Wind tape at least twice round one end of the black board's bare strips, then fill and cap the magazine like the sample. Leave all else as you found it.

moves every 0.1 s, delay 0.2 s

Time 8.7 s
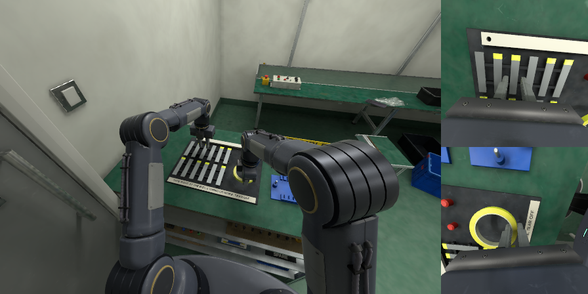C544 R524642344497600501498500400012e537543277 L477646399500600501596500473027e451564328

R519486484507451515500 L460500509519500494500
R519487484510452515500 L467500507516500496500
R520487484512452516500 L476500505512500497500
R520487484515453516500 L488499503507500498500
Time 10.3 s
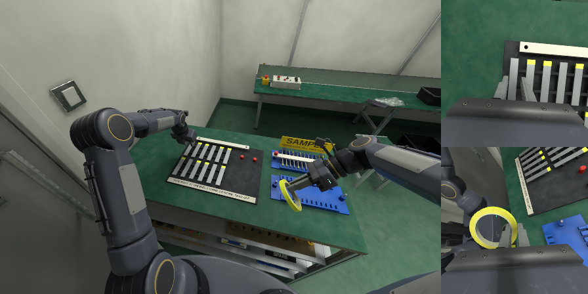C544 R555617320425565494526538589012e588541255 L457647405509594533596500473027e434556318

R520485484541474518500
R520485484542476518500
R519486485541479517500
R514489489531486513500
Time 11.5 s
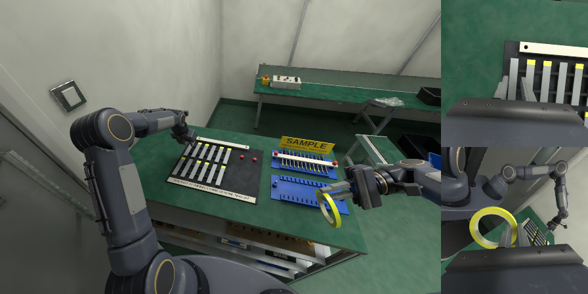C544 R571606309405529491472430565012e607552247 L457647405509594533596500473027e434556318

R508493494518495508500e540546476
R510492492522495509500e541558474
R510491491523495510500e536563478
R509491492523496510500e530565484
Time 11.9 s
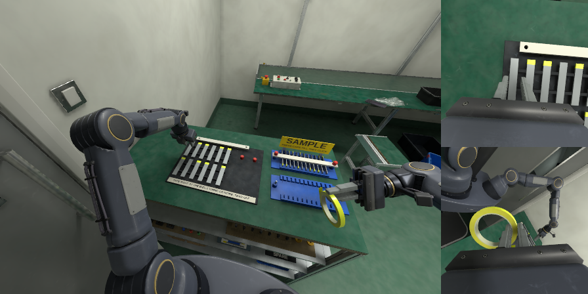C544 R575604307403523491476415547012e620565238 L457647405509594533596500473027e434556318

R509491493522496509500e524565488
R507494495515498506500e514546494
R503497497507499503500e506522500
R499498498
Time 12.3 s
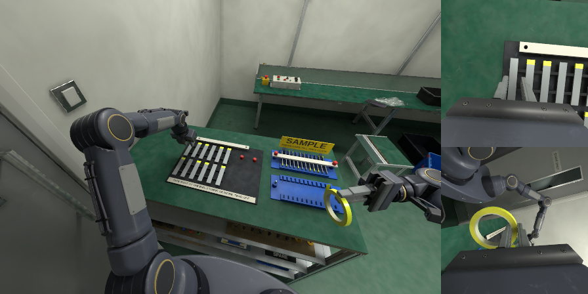C544 R579600304401512491487402515012e633591231 L457647405509594533596500473027e434556318

hold
hold
hold
hold
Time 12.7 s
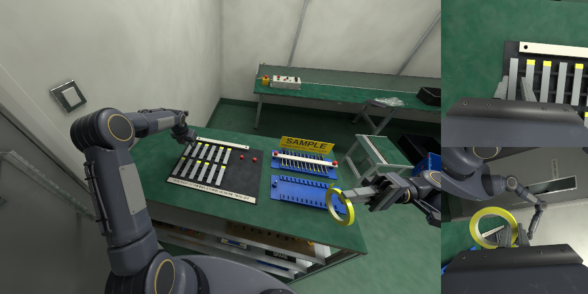C544 R580600303401510491489401509012e634597230 L457647405509594533596500473027e434556318

R497499500 L498500500
hold
hold
hold
L498507500
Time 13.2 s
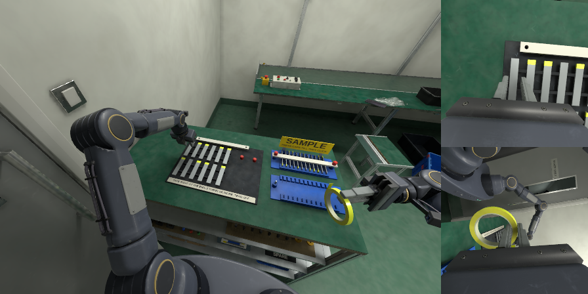C544 R579600303401510491489401509012e634597230 L457647405509594533596500473027e434556318

L497515501
L497519501
L499516501500500500473
L500509500
hold
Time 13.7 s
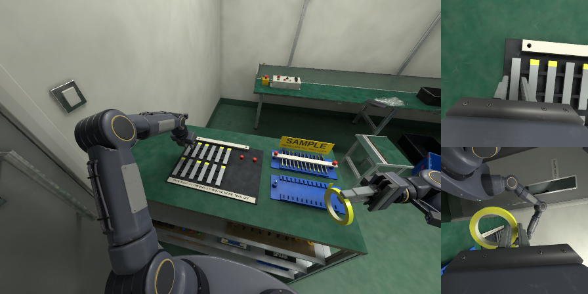C544 R579600303401510491489401509012e634597230 L456652406509594533596500473027e434558320

hold
L499499499
hold
L499497499
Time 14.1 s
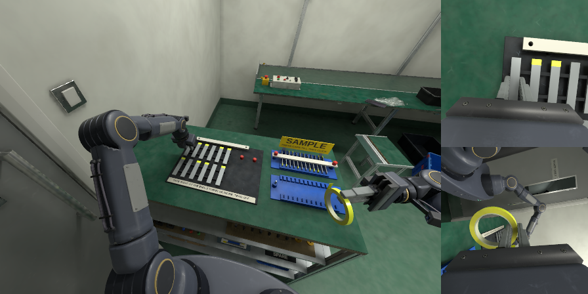C544 R579600303401510491489401509012e634597230 L456655406509594533596500473019e434559321

L499488499
R497499500 L501476497500501500500
R489499505501500500500e502508508 L507465488497505499500
R478499511503499500500e505520516 L515459476493511498500
R464499520506499500500e506531530 L522461463490518497500
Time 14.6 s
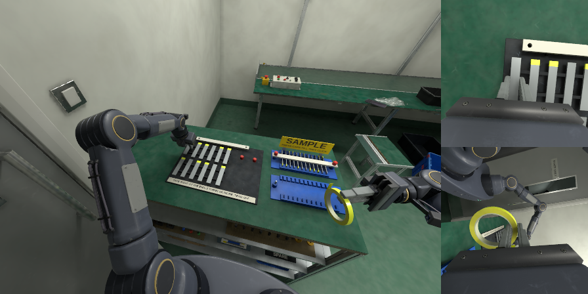C544 R579600303401510491489401509012e634597230 L456652406509594533596500473019e434558319

R453498527507500500500e505539539 L528466455488522496500
R447497530508500501500e501546550 L530470450487525494500
R445497532509500501500e494548559 L531468449487526493500e491493488
R445498532509500501500e485546565 L530469448488526491500
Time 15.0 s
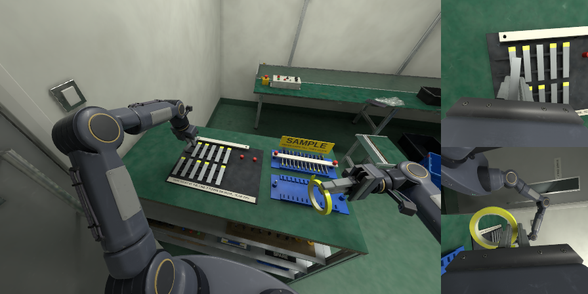C544 R569599310401511490489401504012e636607241 L463636395516596521590494457019e431551311

R445497532508500501500e481532560 L531469448488525490500
R444497529507500501500 L532467447489525488500
R445499524507500500500 L531467448489525488500
R450501515505500500500 L530467448490525486500
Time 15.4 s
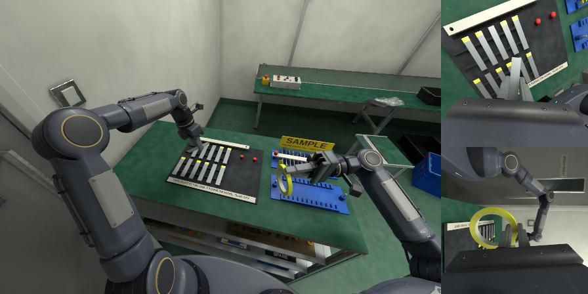C544 R544598324401510490491401491012e632625265 L477622372531595493564474428019e428549306

R455502507503500500500 L531466448491524485500
R466502501 L528469452492521485500
R476502498 L525473459493518486500
R486501498 L518479469494513489500
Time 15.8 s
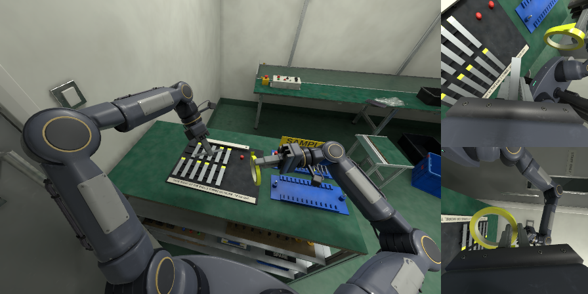C544 R523599332401511490491402484012e625624280 L490609351541585469530455416019e428547302

R492501499 L512486479496509492500
R496500499 L507492488498505495500
L504495493
L501497496500501499500
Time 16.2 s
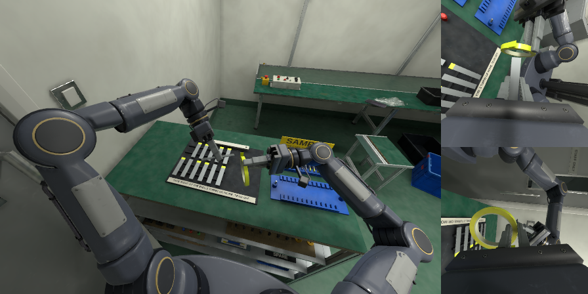C544 R516600331401511491491402484012e623624284 L498601338546576454506445417019e427546301

hold
hold
hold
hold
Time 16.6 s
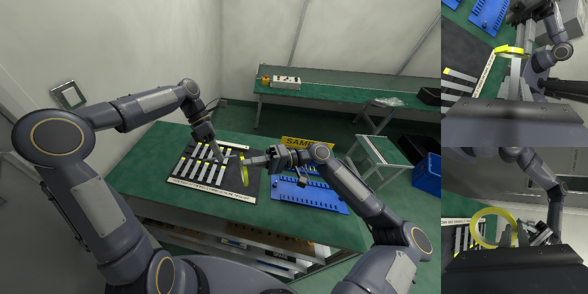C544 R515600331401511491491402484012e623624284 L499599337547574452502445417019e427546301

L500499499
R500500498
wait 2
R500499499
hold
R498499499
R490499498 L500500499500501500500
R481498497 L500500498500501501500
R483497497
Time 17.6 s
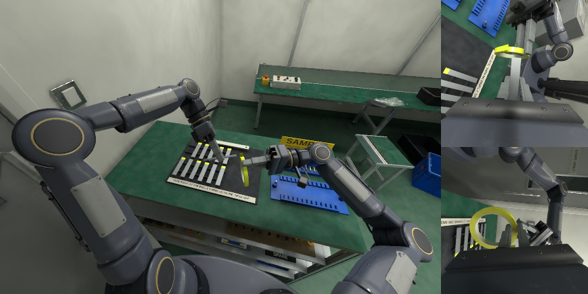C544 R516600331401511491491402484012e623624284 L499599337547574452502445417019e427546301

R490496496
R497496495
R499495493
R500495493
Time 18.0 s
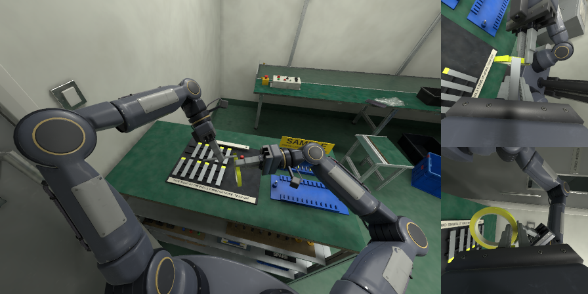C544 R510599331401511491491402484012e621622287 L499600336546574451502445417019e428546301

R500495492
R502493488 L501499500
R503488483499500500500 L503498500
R504480482493501500500 L504497500501500500500
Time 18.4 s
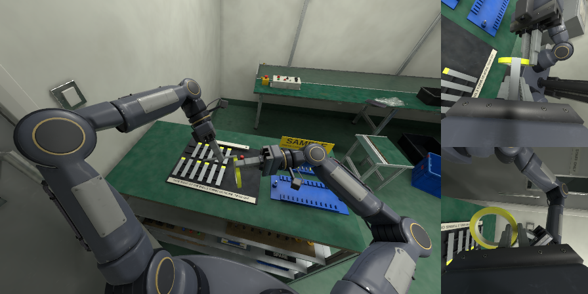C544 R510597328401511491491402484012e622621286 L499599336546574451502445417019e428546301

R504472486484502499500 L505496500503500500500
R503460496473503498500 L506496500505500500500
R502453508465503497500 L507496500506499501500
R501453524461504497500 L508495501507499501500
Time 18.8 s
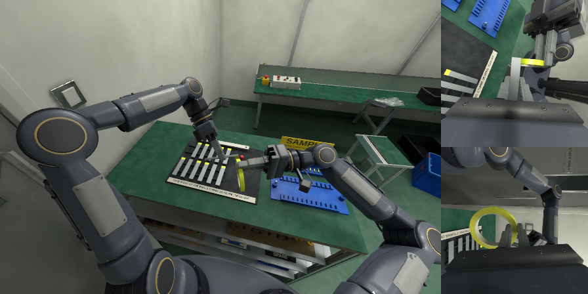C544 R511590322401510491490401495012e625615282 L501599337546575453502446416019e428546301

R500459538460504497500 L508495501507499500500
R500469551458505497500 L508495501507499500500
R501482558459505496500 L507495501507499500500
R503497562459505496500 L508495501508499501500
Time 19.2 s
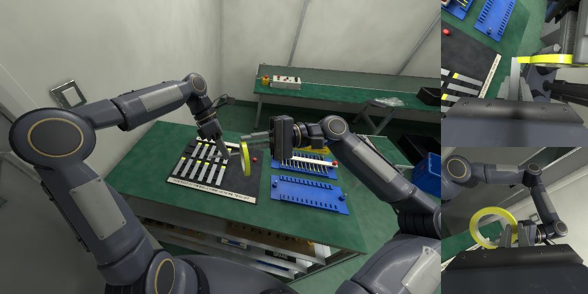C544 R512572331401510490486413547012e620595284 L504597338545580461503454411019e429544299

R504512562459505496500 L508496501508499501500
R506530557459505497500 L509496500507500501500
R509542547459505497500 L508495500507500501500
R512555535458505496500 L508495500507499501500
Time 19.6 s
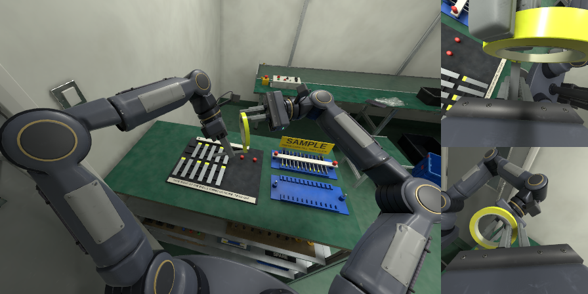C544 R513570356401511490486455588012e607587296 L508595339545584470505464407019e430543297

R514561519459505496500 L508495500507499500500
R515563501460505496500 L508495500507500500500
R517563485460505496500 L509494500507500500500
R518558467459504495500 L509494500507499501500
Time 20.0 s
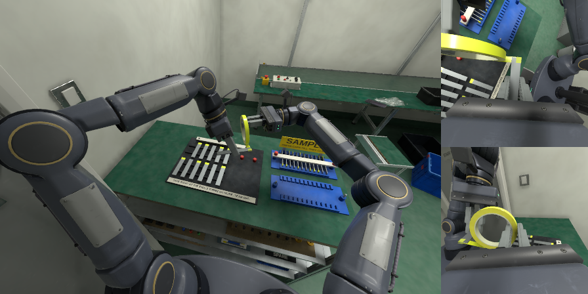C544 R517591371401510490492513599012e601595303 L511594339545587479507473404019e431542294

R519548453459504495500 L508495500507499501500
R518534440459504496500e536492456 L508495501508499500500
R517519432459504496500e532482451 L508495501508499500500
R515499428459503496500 L508494501507499500500
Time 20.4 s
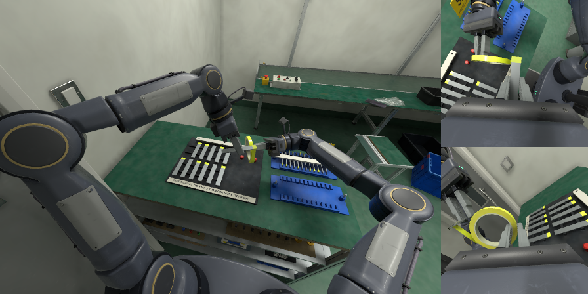C544 R525614360401510491500566575012e613598293 L515592340544589488507483402019e432541293

R513481429459503496500 L507494501507499500500
R510463437460503496500 L507495502507499500500
R507448446459503496500 L507495502508499501500
R504436461459504497500 L507495502508499501500
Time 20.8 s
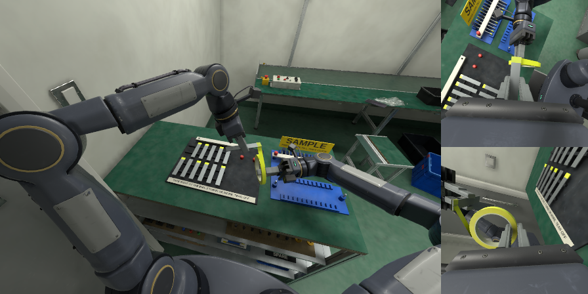C544 R531616333401510492508596525012e624585271 L518590341543590497508493401019e433540291

R502430477459504497500 L507495501508499500500
R500428498460503497500 L507495501507499500500
R499429515459503497500 L507496502507499501500
R498437532459504498500 L508496502507499501500
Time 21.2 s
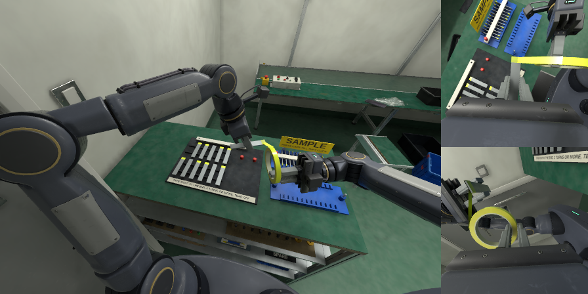C544 R534593317401511492513593467012e614559251 L522588342543590508510504401019e434539290

R499449544459505498500 L508496501507499501500
R500464554458505497500 L508495501507499501500
R501480560458505497500 L507495501507499501500
R502500561458506497500 L508495501507500501500
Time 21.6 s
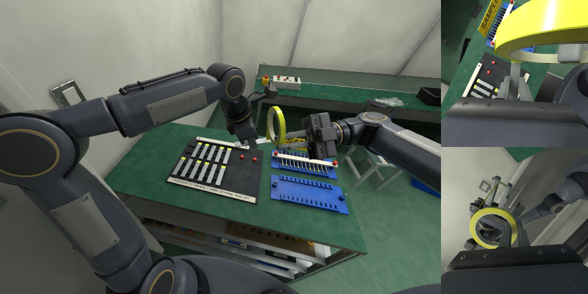C544 R534567328401511490514559420012e606553257 L525586343541589517511514402019e435538290

R504517555459506497500 L508495500507500500500
R508532544459506496500e494528543 L508495500507500500500
R510542531460505496500 L507495500507499501500
R512549515459505496500 L508495500508499501500
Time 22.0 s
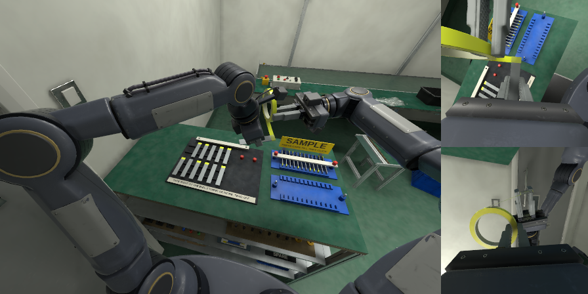C544 R535566351401510490510502401012e602561279 L529585344540588527512524404019e437538289

R513550499459505496500 L508494500508499500500
R515545480459505496500 L507494500507500500500
R516537465459505496500 L507494500507500500500
R515523453460505496500 L508494500507499501500
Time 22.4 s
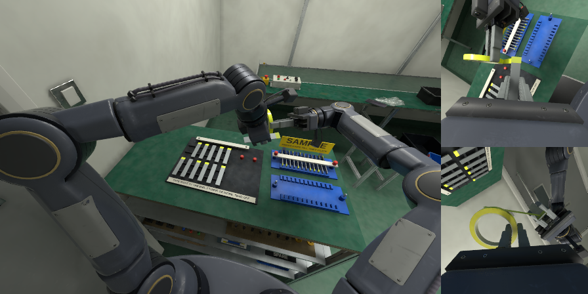C544 R540584359401511490502447415012e603569286 L532583344539585536513534407019e438537289

R514509446460504496500 L508494500507499500500
R512491446462503496500 L507494501507499500500
R509478449464503496500 L506495501507499500500
R506469459468503497500 L506496501506499500500
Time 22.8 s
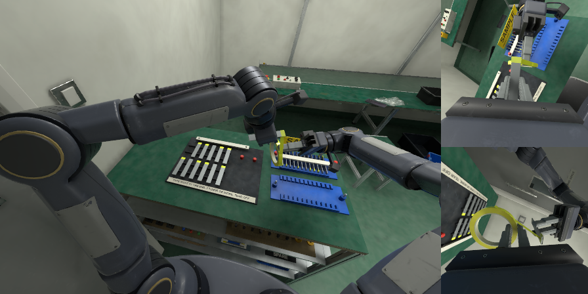C544 R546595342401510492494409460012e606561273 L535581345538581545513543411019e440537289

R504466468476502498500 L504497501505500500500
R501471481505498500500 L502498501
R499478488535495503500
R498483490550494505500e502498489
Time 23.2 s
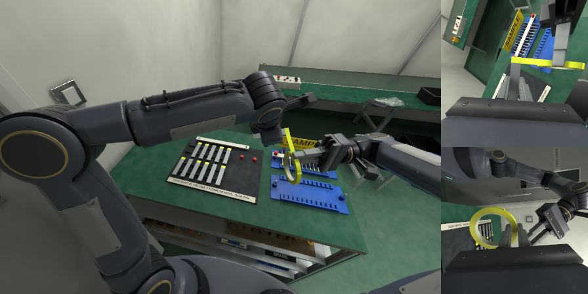C544 R550586327401511492489401501012e600549258 L538579346537578551513550414019e442537290

R498485488554494505500
R499488485553494505500
R499491483554494505500
R500495482553494504500
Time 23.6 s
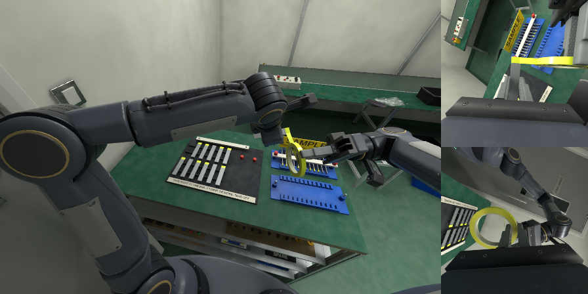C544 R550577321401511492495415447012e599547251 L538579346537577552513551415019e443537289

R501498481554494504500
R501501481553493504500
R501504482554493505500
R501508484555494505500
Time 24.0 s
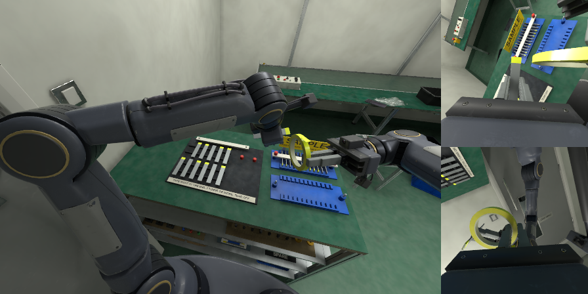C544 R550575314401511492506475403012e597544245 L538579346537577552513551415019e443537290

R502511484554494505500
R502514481554494504500e500500490
R503517477554494504500
R503520476554494504500
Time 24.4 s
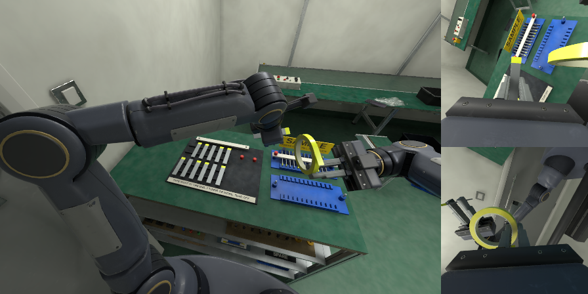C544 R551577308401510492512541409012e595543241 L538579346537577552513551415019e443537290

R503521478554493504500
R503522483554494504500
R503520486552494504500 L499499499
R502514485534496503500
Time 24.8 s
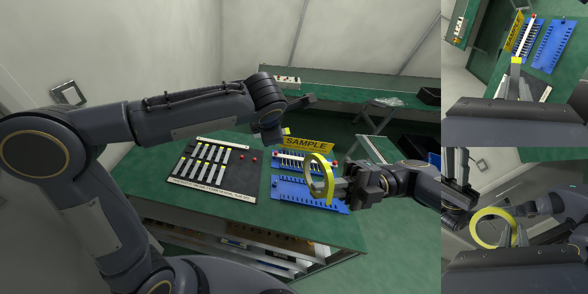C544 R553586298401511491513595473012e594542237 L538579346537577552513551415019e443537290

R501508484517498501500
R500503489
hold
R499500499500499500500
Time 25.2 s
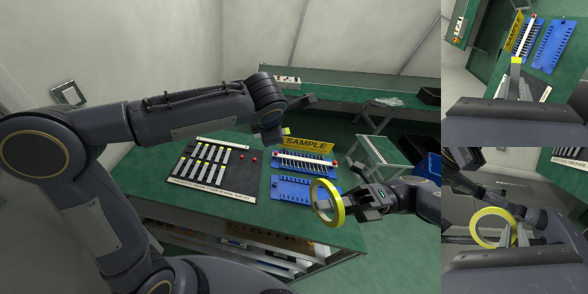C544 R554592293401510491508597522012e594542235 L538579346537577552513551415019e443537289

hold
R499499499501500500500 L497500500500499500500
R499500502509499501500 L490505504498497499500
R498501505520498502500 L482513511496494498500
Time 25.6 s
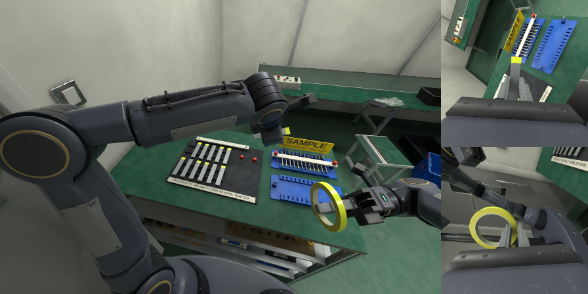C544 R554593292401511491508597525012e594542235 L538579346537577552513551415019e443537290

R498502509533496503500 L471522521493490497500
R498503512542496503500 L463529526492487496500
R498504514548495504500e521514504 L457533529491484495500
R497503514548495504500 L456533529491484495500
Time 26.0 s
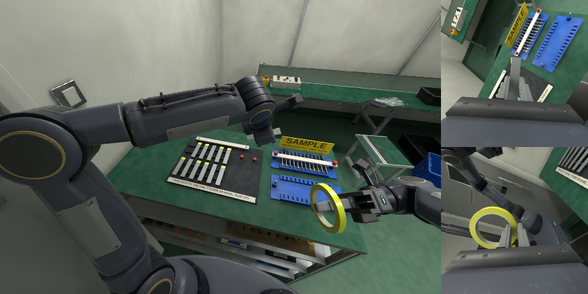C544 R554593294401510491505587549012e596544236 L532584351535579551521546414019e440537289

R498503514550495505500 L455534531490483495500
R498504514550495505500 L456533531491483496500
R498504514550495505500 L456533531491483496500
R498504514549495504500 L456533530492483496500
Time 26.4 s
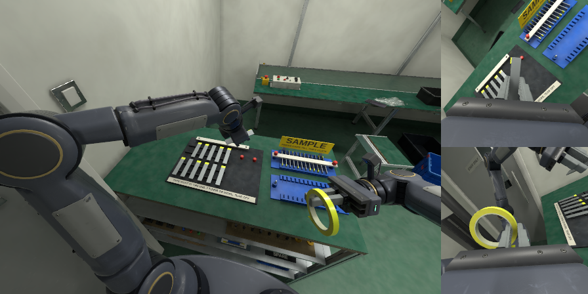C544 R553595300401511491495536593012e605549238 L515598363529583547544532416019e435538289

R498504513550495504500 L455534531492483496500
R498503513549495504500 L456533530493483497500
R499503514550495505500 L456534531492482497500
R498504514550495505500e529538507 L456533531493482497500
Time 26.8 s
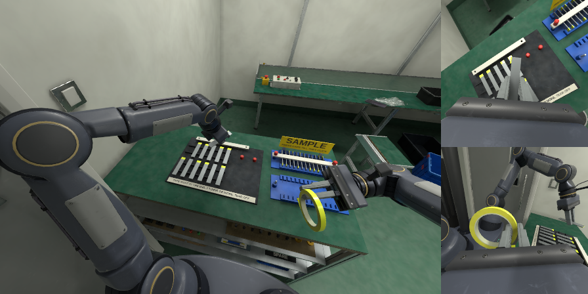C544 R553597305401510491488476596012e613557240 L499611374524587544562521424019e434540293

R498504513548495505500e536555506 L456533531493482497500
R498503512546495504500e537568507 L456533530494482497500
R499502510537497503500e529566508 L456533530494482497500
R499501507526498503500e518550508 L457532530495482498500
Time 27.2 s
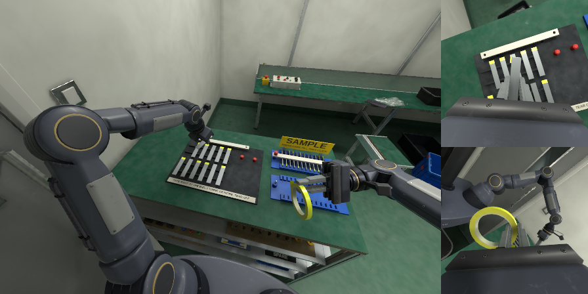C544 R552599312401510490486414549012e625573243 L479627389517591538582509443019e433545303

R499500503514499502500e508527506 L462531526495484498500
R499500501 L469528521496487499500
L481522513498492499500
L490517506499495500500
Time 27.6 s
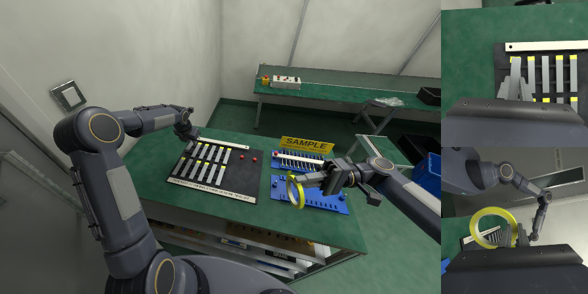C544 R552600315401510491489401510012e634594246 L462641401511593534594501465019e432553314

L495515502
L497515501500499500500e497509507
L498516500
L499515499500500500510
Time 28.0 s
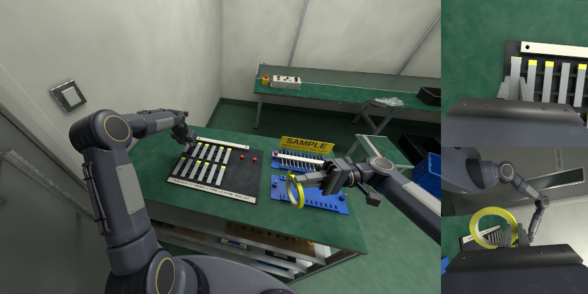C544 R552600315401510491489401510012e634594246 L456648405509594532596500473019e432558319

L500508499501500500508
hold
hold
L500497499
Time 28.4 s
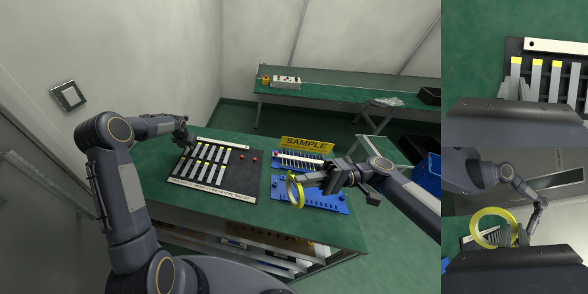C544 R552600315401510491489401510012e634594246 L456655406509594533596500474021e431561321

L500488499
L503479496
L513479482
L526486467
